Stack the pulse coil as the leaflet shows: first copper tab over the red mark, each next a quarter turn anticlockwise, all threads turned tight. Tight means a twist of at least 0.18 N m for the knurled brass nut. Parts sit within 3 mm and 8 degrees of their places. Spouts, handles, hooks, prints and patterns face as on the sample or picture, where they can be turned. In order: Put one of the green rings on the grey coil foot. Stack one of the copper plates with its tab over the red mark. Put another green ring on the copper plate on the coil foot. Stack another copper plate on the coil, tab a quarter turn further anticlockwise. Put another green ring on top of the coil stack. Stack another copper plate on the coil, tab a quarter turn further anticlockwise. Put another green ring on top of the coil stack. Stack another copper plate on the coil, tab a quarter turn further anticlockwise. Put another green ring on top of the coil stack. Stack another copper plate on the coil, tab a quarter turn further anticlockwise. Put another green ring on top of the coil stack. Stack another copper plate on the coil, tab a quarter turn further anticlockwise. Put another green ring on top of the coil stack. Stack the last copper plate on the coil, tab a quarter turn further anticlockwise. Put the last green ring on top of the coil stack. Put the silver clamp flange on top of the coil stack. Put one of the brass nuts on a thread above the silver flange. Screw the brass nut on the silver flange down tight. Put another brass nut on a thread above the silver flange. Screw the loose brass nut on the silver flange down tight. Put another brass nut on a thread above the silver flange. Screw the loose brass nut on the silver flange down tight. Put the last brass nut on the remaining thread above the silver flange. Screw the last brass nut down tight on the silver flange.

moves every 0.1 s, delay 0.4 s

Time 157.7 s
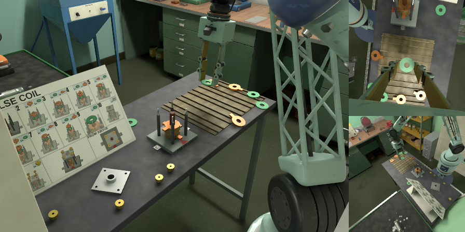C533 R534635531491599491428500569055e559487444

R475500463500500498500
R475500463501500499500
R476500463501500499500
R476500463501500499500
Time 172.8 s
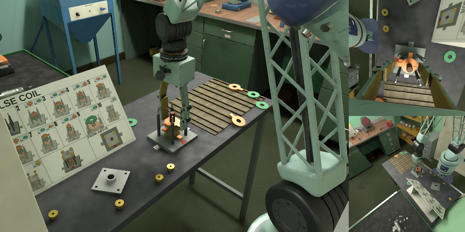C533 R499649474500600500428500569086e539474409

R500480500
R501471501
R505464504
R509462509
R517467514
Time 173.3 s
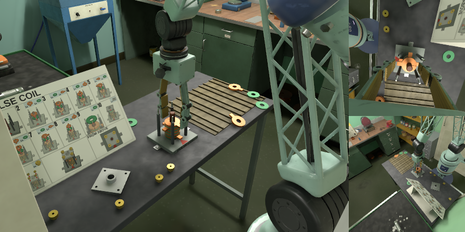C533 R499646474500600500428500569085e540473408

R524475520
R530486526
R534494530
R537499531
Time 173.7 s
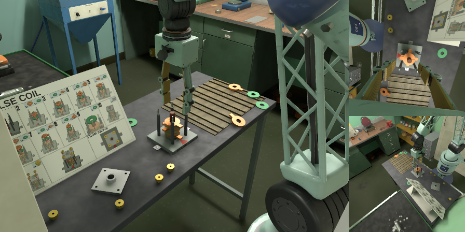C533 R502630477500600501428499569085e546470400

R537500532
R537501532
R537502532
R538501531
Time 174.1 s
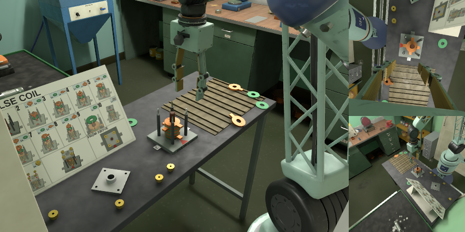C533 R515625488499600499428500569085e552469400

R537501532
R537501532
R537501532
R538502531
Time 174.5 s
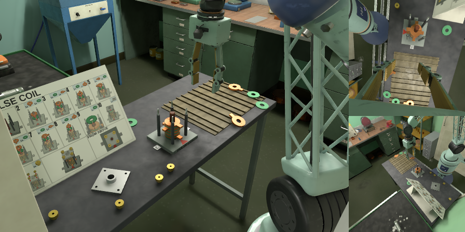C533 R530625501499600499428500569085e556471408

R538502531
R537502532
R537504532
R537511531
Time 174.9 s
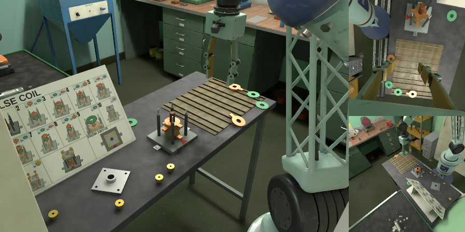C533 R546625514499600499428500569085e561474417

R538519531
R537528532
R537536532
R537542532
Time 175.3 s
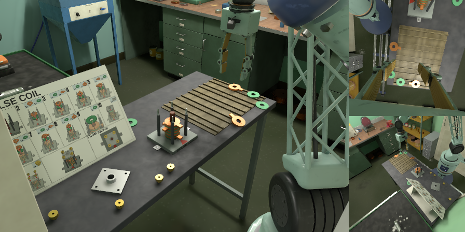C533 R561626528499600499428500569085e567478427

R537544531
R533541528
R528535523
R520526517
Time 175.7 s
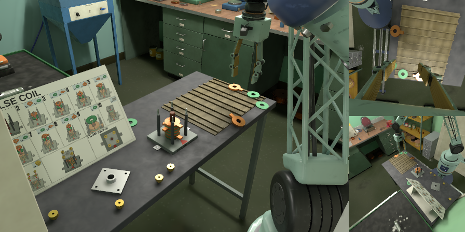C533 R577638541499600499428500569085e574486442

R514518512
R507511505
R503505502
R500502500
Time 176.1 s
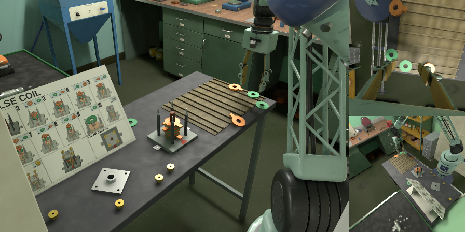C533 R590653552499600498428501569085e581497458

R500502500
hold
R500500500500499500500
hold
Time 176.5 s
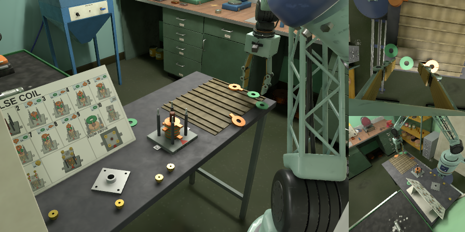C533 R592657554500600500428500569085e583500462

R500500500
R500501500500500500488
hold
R500500500
